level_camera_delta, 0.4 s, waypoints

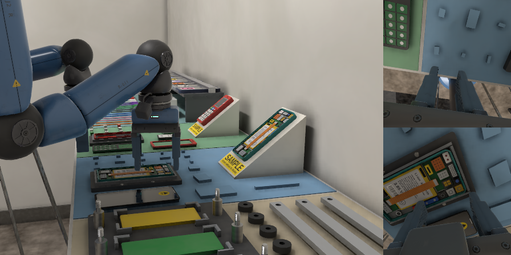R -75 275 864, 0 100 0, 100 0 1, 71. L -273 275 1018, 0 100 0, 24 0 -97, 30. Base. Camera 314, 0 22 98, 100 0 0

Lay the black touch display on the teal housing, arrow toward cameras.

R487500464500557500513 L500500500 B500500500
